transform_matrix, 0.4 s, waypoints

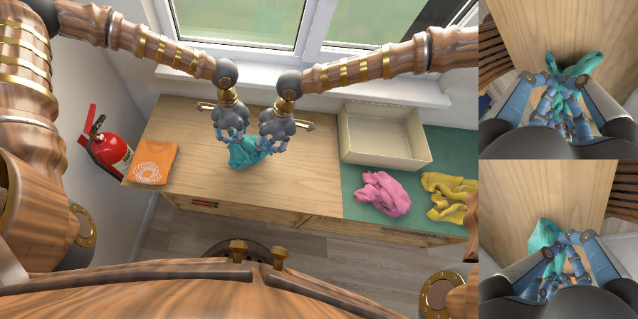R 550 -37 1011, -7 8 -99, -63 77 11, 0, tips 0 5 177, 15 -1 175, 5 24 179, -22 2 175. L 563 104 1011, -8 -9 -99, 74 66 -12, 4, tips 0 11 180, 14 -3 174, 0 -13 179, -18 -2 177. Base. Camera 103 10 1711, 46 7 -88, 15 -99 0
right matrix: -0.772 -0.632 -0.067 0.550 -0.636 0.767 0.082 -0.037 0.000 0.105 -0.994 1.011; gripper: 0.000; thumb: 0.000 0.005 0.177; index: 0.015 -0.001 0.175; middle: 0.005 0.024 0.179; ring: -0.022 0.002 0.175
left matrix: -0.666 0.742 -0.079 0.563 0.746 0.660 -0.089 0.104 -0.014 -0.118 -0.993 1.011; gripper: 0.004; thumb: 0.000 0.011 0.180; index: 0.014 -0.003 0.174; middle: 0.000 -0.013 0.179; ring: -0.018 -0.002 0.177
base: 0.000 0.000 0.000

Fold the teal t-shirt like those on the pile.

right matrix: -0.772 -0.634 -0.043 0.519 -0.635 0.768 0.084 -0.014 -0.020 0.092 -0.996 0.992; thumb: 0.000 0.011 0.173; index: 0.006 0.000 0.170; middle: 0.000 0.006 0.169; ring: -0.012 0.000 0.170
left matrix: -0.665 0.745 -0.054 0.531 0.746 0.660 -0.086 0.128 -0.029 -0.098 -0.995 0.994; gripper: 0.000; thumb: 0.000 -0.004 0.171; index: 0.007 0.000 0.170; middle: 0.000 0.005 0.168; ring: -0.004 0.000 0.170
